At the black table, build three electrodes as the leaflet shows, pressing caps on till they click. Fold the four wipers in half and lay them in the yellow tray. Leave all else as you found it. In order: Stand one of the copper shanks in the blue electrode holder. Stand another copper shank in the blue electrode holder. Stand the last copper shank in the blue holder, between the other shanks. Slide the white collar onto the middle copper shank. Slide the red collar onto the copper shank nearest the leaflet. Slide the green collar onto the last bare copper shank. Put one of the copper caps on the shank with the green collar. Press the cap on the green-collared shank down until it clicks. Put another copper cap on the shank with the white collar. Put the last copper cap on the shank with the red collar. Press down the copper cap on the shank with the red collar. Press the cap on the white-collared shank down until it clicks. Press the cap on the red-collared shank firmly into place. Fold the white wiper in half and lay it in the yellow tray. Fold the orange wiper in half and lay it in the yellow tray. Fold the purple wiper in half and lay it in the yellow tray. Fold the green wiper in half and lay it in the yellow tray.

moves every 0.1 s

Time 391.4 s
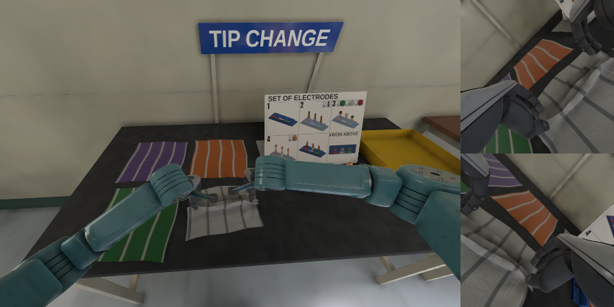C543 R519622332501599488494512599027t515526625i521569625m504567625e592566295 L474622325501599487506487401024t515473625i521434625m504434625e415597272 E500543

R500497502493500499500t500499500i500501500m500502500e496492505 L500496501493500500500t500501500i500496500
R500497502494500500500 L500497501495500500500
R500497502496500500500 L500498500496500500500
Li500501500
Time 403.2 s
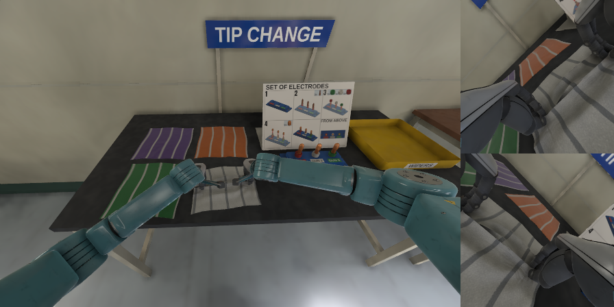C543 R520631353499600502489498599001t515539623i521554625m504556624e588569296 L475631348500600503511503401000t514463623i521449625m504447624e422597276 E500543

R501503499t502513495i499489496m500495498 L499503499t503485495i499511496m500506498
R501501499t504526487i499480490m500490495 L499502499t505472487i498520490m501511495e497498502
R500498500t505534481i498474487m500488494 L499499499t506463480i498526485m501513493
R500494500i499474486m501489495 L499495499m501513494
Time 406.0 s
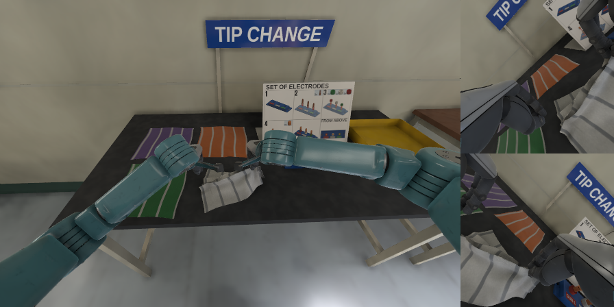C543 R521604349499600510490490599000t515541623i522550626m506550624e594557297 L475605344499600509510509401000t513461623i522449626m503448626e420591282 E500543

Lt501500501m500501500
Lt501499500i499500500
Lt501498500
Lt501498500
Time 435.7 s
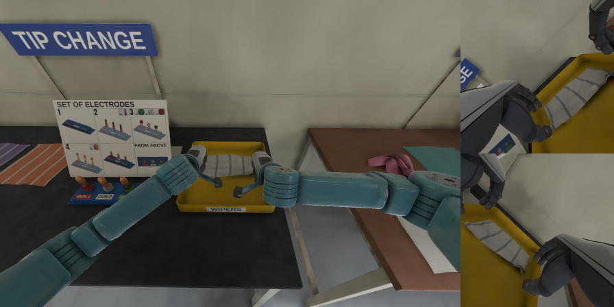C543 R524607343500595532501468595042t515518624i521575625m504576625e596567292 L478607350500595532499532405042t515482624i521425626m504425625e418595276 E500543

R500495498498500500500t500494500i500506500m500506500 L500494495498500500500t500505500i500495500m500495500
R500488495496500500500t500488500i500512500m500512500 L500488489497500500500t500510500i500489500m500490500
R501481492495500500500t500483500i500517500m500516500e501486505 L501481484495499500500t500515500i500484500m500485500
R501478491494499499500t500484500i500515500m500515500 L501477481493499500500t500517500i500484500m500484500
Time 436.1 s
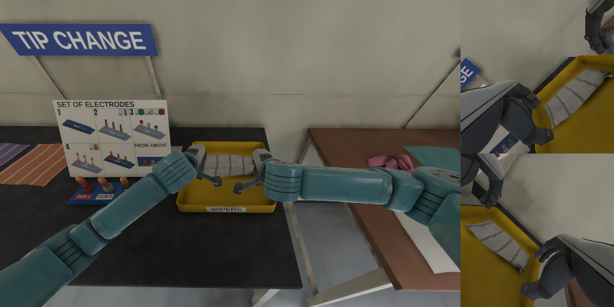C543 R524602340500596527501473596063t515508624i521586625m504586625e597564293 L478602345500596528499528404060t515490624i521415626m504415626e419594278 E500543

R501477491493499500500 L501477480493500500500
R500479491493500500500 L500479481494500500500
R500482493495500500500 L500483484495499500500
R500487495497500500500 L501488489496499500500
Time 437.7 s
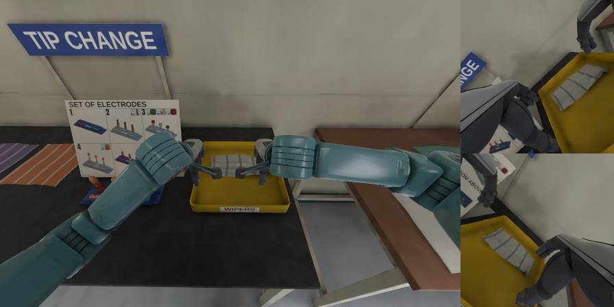C543 R524592336500599517500483599083t515497624i521595625m504596625e599558295 L478592336500598517501517402083t515503624i521405626m504404625e424591282 E500543

B501538499
B500542499
B500546500
B501550500
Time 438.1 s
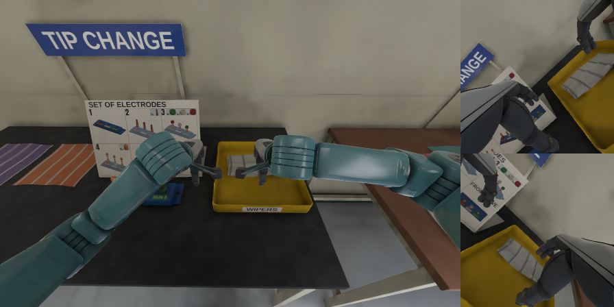C543 R524592336500599517500483599083t515497624i521595625m504596625e599558295 L478592336500598517501517402083t515503624i521405626m504404625e425591282 E500543

B501554500
B500557500
B500560499
B501563499
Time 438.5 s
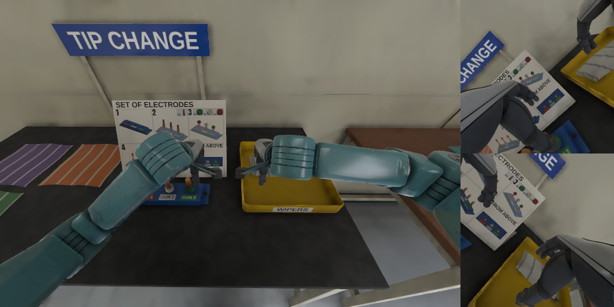C543 R524592336500599517500483599083t515497624i521595625m504596625e600558295 L478592336500598517501517402083t515503624i521405626m504404625e426591282 E500543

B501566500
B501567500
B501569499
B501570499
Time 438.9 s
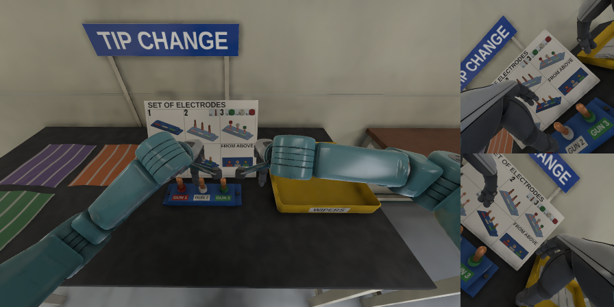C543 R524592336500599517500483599083t515497624i521595625m504596625e601558295 L478592336500598517501517402083t515503624i521405626m504404625e426591282 E500543

B500571500
B500572500
B501573499
B501572499
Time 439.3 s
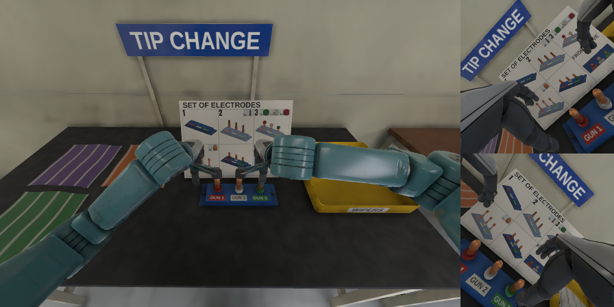C543 R524592336500599517500483599083t515497624i521595625m504596625e597558295 L478592336500598517501517402083t515503624i521405626m504404625e422591282 E500543

B501571500
B501570500
B501569499
B501567499
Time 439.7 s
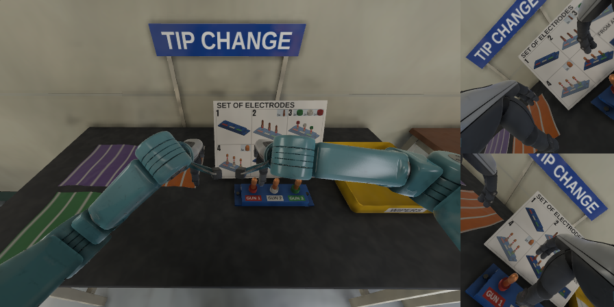C543 R524592336500599517500483599083t515497624i521595625m504596625e601558295 L478592336500598517501517402083t515503624i521405626m504404625e426591282 E500543

B500565500
B500563500
B501560499
B501557499
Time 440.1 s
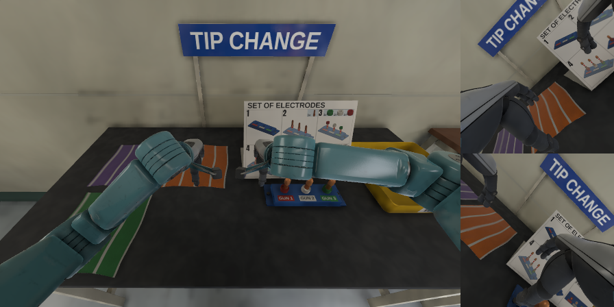C543 R524592336500599517500483599083t515497624i521595625m504596625e597558295 L478592336500598517501517402083t515503624i521405626m504404625e423591282 E500543

B501553500
B500549500
B500546500
B500542500
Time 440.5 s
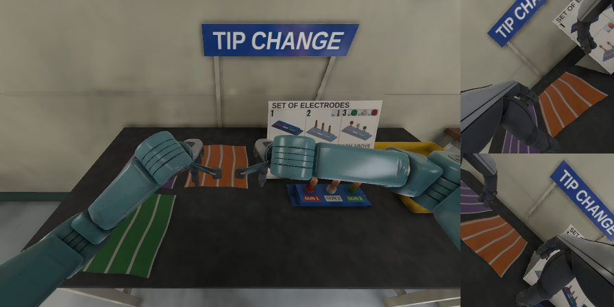C543 R524592336500599517500483599083t515497624i521595625m504596625e599558295 L478592336500598517501517402083t515503624i521405626m504404625e425591282 E500543

B501537500
B501532499
B500528499
B500523500
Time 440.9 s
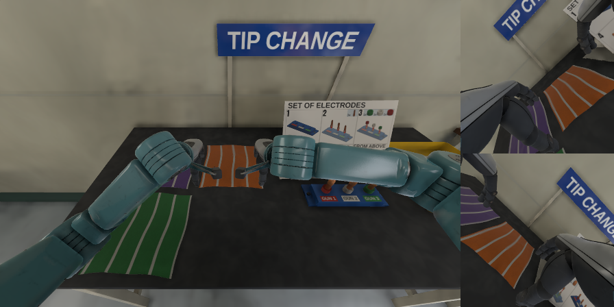C543 R524592336500599517500483599083t515497624i521595625m504596625e598558295 L478592336500598517501517402083t515503624i521405626m504404625e424591282 E500543

B500518500
B500512500
B500507500
hold
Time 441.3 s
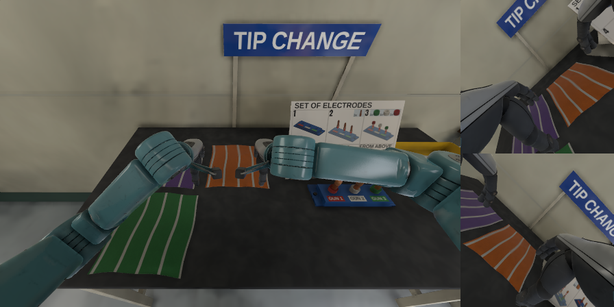C543 R524592336500599517500483599083t515497624i521595625m504596625e597558295 L478592336500598517501517402083t515503624i521405626m504404625e423591282 E500543

hold
R502503505 L502503506
R503507512499500500500 L503507512499500500500
R504512519498500500500 L504512519498501500500
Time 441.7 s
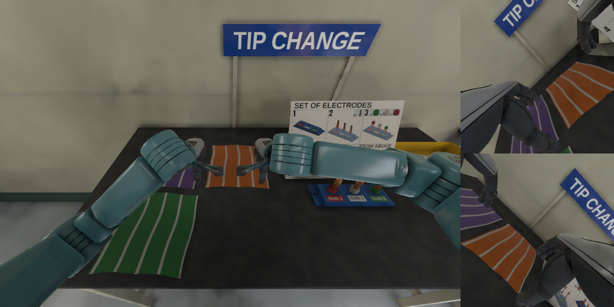C543 R525594339500599516500484599083t515497624i521595625m504596625e597559295 L479594339500599516500516401083t515503624i521405626m504404625e423591283 E500543

R505515525497501500500 L505515525497501500500
R507519530497501500500 L507519531497501500500
R507522534497501500500 L508522536497501500500
R508525537497501500500e494504502 L509525539497501500500
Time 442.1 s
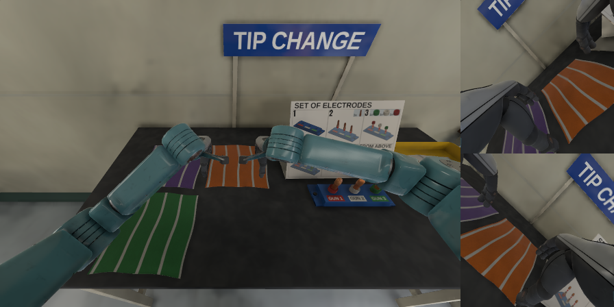C543 R527603352500599511501489599083t515497624i521595625m504596625e596561295 L482603353499599511499511401083t515503624i521405626m504404625e427590285 E500543

R508527539497500501500e491503504 L509526540497501499500
R508527539497500501500 L508528540497501499500
R508527537497501500500 L508527539497500500500
R507526534497501500500 L508526535497500500500
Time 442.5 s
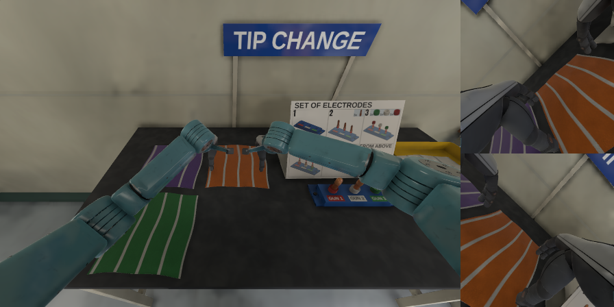C543 R531614368500600505502495600083t515497624i521595625m504596625e591563297 L485614369500600505498505400083t515503624i521405626m504404625e435586290 E500543

R506525531498500500500 L507525531498501500500
R505522525498500500500 L506523526498501500500
R504519520 L505520521
R503515514500501500500 L503515515500500499500
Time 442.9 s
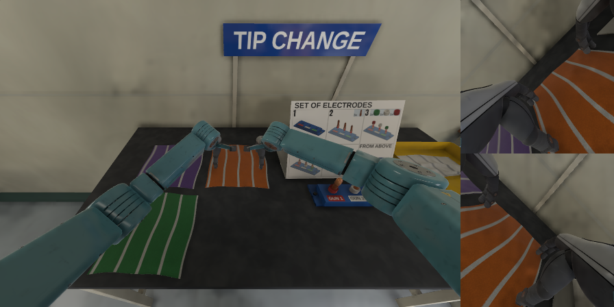C543 R533623378500600501503499600083t515497624i521595625m504596625e583565299 L488623379500600501497501400083t515503624i521405626m504404625e444581294 E500543

R502512509500501500500 L502512509
R501511504 L501511505500500500500
R499512501 L501512502
R500512500 L500511500
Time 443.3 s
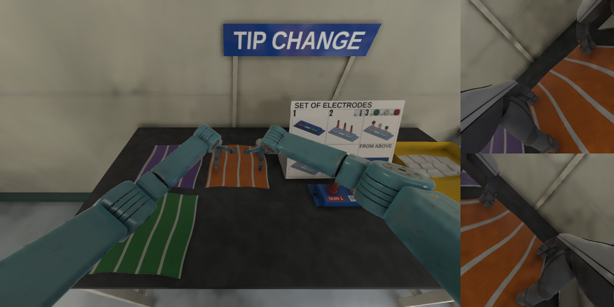C543 R533628379500600501503499600083t515497624i521595625m504596625e579567299 L488628381500600501497501400083t515503624i521405626m504404625e448580294 E500543

R500509500 L499509499
R500506501 L499506500
R500505500 L500505500
R500504500 L500504500
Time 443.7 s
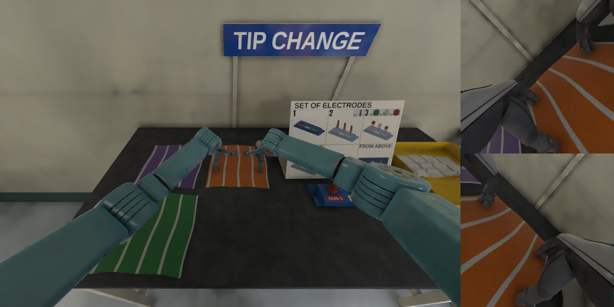C543 R533630380500600502503498600083t515497624i521595625m504595625e578569299 L488630381500600502497502400083t515503624i521405626m503404625e448580294 E500543

L500504500m501499500
Lt500499500
hold
Rt500505500i500497500m500497500 Lt500496500i500501499m501503500
Rt500510500i500491500m500491500 Lt500491500i500507499m500508500
R500505500t500514500i500488500m500488500 L500505500t500486500i500511500m500512500
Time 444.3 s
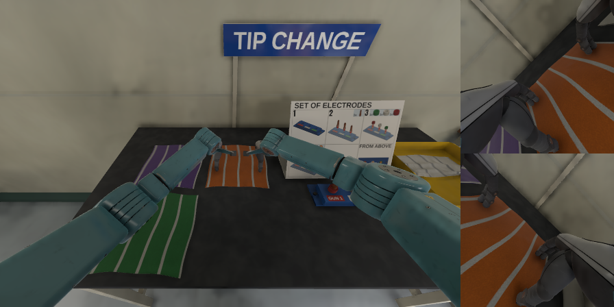C543 R533630380500600502503498600077t515499624i521590625m504592625e578569299 L488630381500600502497502400079t515502624i521409625m504407625e448580294 E500543

Rt500503501i500488500m500488500 Lt500486500i500513500m500512500
Ri500488500m500488500 Lt500498500i500513500m500512500
Ri500488500m500488500 Li500512500m500512500
Ri500488500m500488500 Li500512500m500501500
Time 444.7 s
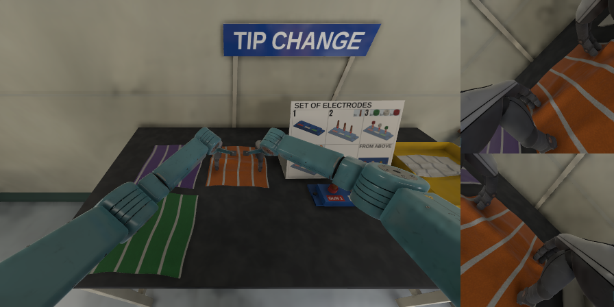C543 R533630380500600502503498600064t514499624i521575625m504580625e578569299 L488630381500600502497502400064t515499624i521424625m504416625e448580294 E500543

Rt501500500i500489500m500488500 Li500512500m500498500
Ri500495500m500488500 Lt501481500i500508498m500505499
Ri500494500m500495500 Lt502464497i500518495m501512498
Ri500499499m500494499 L500505498499500500500t504451490i499526491m501517497
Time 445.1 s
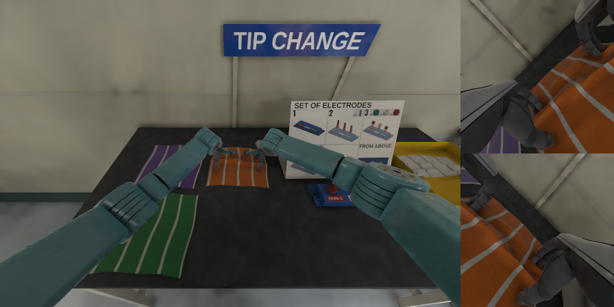C543 R533630381500600502503498600056t515499624i521569626m504572626e578569299 L488630381500600501497501400042t514487624i521438623m504423624e448580295 E500543

Rt501510501i500493499m500496499 Lt504453489i499521493m500515497
Rt502527499i500484495m501491497 L499505502501500500500t504465487i499518494m500515497
Rt503544495i499475491m501488496 Li500515495m500513497
R501505499t504548492i499477490m501487495 Lt503479490i500517494m500511498
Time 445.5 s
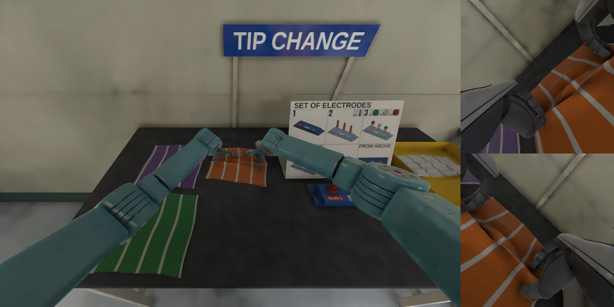C543 R533630380500600501503499600023t515517625i520549619m505561622e578569299 L488631381500600503497503400001t517460620i520447621m504441620e448581294 E500543

R502506502501500500500t504544488i499482492m500487496 Lt503480491i501518494m500507500
R501505502t503529488i499485496m500485497 Lt501484494i499515495m500504501
Rt500503500i501511506m499506504 Lt500490497i498512497m500501502
Rt501517495i500504503m500505503 Lt500495499i499509498m500500502
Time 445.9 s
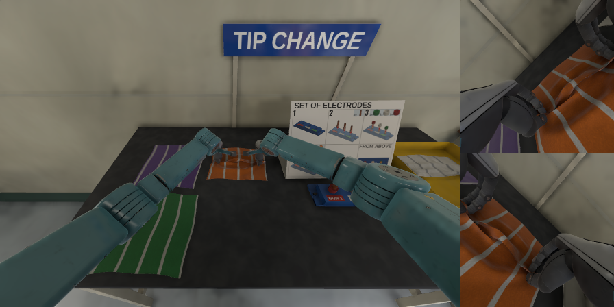C543 R533630380500600502503498600001t515531623i521544619m504549620e578569299 L488630381500600503497503400000t518461621i523449623m504445622e448581294 E500543

Ri500502501m500504502 Lt498498500i497506499m500500502
Rt501511498i500499501m500499501 Lt499499501i499505500
Rt501504499i500501501m500500501 Lt499500501i500504500m500499502
Rt500503500i500501501m500501501 Lt499501501
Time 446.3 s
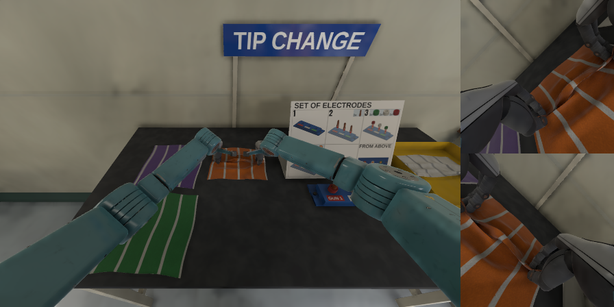C543 R533630380500600502503498600002t515536622i521551623m504555623e578569299 L488630382500600503497503400002t516464623i521450625m504444624e448580294 E500543

Rt500502500i500501501 Lm500500501
Rt500500501i500501501m500501501 Lt499500500
Ri500502501 Lt499500500i500502499
Rt500499501m500501501 Li500502500
Lt499501501
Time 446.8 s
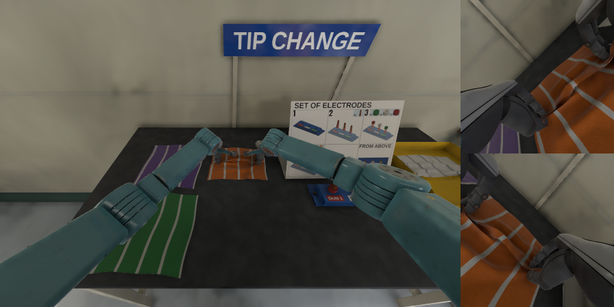C543 R533630380500600502503498600005t515535623i521553624m504556624e578569299 L488630382500600503497503400003t516466624i521450625m504445624e448581294 E500543

Ri500501501 Lm500499501
hold
Ri500499500m500499500 Lt500498500i500503499m500501501
R500504500t500505499i500497499m500498500 L499504499t500494499i499506498m500503500
R500502500t501509497i500494498m500496499 L499503499t501489497i499509497m500504499
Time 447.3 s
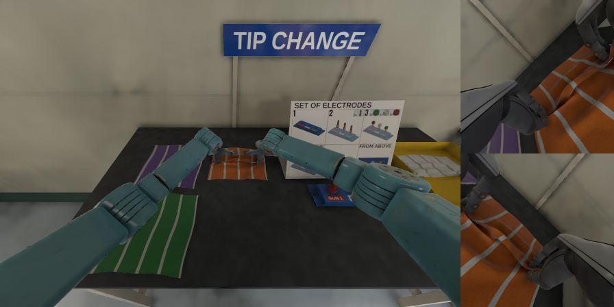C543 R533630380500600502503498600003t515535624i521552625m504555625e578569299 L488630381500600503497503400002t516465624i521450625m504446625e448580294 E500543

R500500500t501511497i499493498 L499501499t501487496i499511496m500505498
R500497500i499494498m500497499 L499499499i499511495
R499494500 L499496499t501487496
R499492500t501509497i500493497m500498499 L500493499m500503499
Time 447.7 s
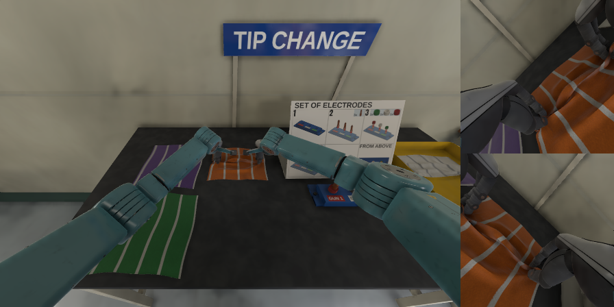C543 R533629379500600502503498600000t515538623i520552625m504553624e579568298 L488629381500600502497502400000t516464624i522451625m504448624e448581294 E500543

R499491500t501509497m500498499e502492502 L501490500
R499490500 L502489500
R500488500 L501488500501500500500
R500488500501500500500 L500488500
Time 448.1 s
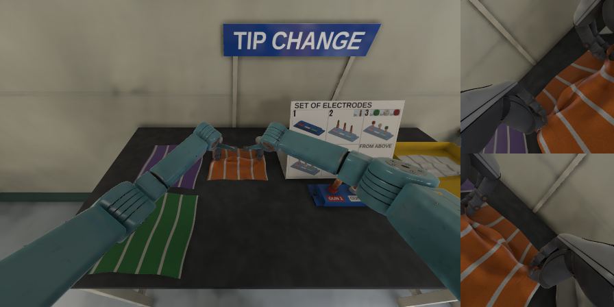C543 R533624380500600502503498600000t515538623i521551625m504551623e580566299 L488624381500600503497503400000t516463624i522451625m504449624e447580294 E500543

R500486500 L500487500501500500500
R500485500501500500500m500499500 L501485500502500500500
R500484500501500500500 L500483500e494496503
R500484500502500500500t501509497 L500483500501500500500e494495503
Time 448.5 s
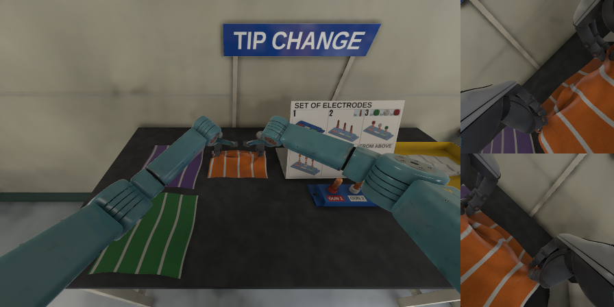C543 R532617380500600504503496600000t515538623i521551625m504551624e582563300 L489617381500600505497505400000t516463624i522451625m504449624e445579295 E500543

R500484500 L500485500501500500500e496496502
R500486499501500500500 L500487500501500500500
R500492499i499492497 L500492500
R500498500 L500497500
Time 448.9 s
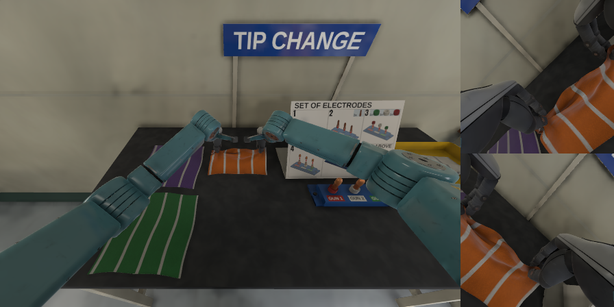C543 R533613379500600506503494600000t515539623i521551625m504551624e584561300 L489613381500600506497506400000t516463624i522451625m504449624e444578296 E500543

hold
hold
Rm500499499
hold
Rm500499500
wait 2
